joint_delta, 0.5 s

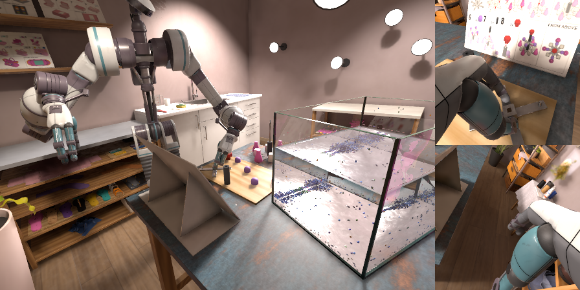R joints -2 44 14 140 38 -87 25, 448 -362 252, 0 0 -100, 100 0 0, 119, tips 21 -14 152, 30 130 154, 6 130 155. L joints 1 37 -10 114 65 -61 -7, 448 187 39, -23 -39 -89, -86 51 0, 19, tips 22 -30 153, 23 -85 155, 9 -54 93. Torso joints 553. Camera 1262 -199 470, -84 42 -34, 47 88 -7

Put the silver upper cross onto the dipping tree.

Rt500500500i500500500 L499500500499498502498490t500494500i501509500m500500499
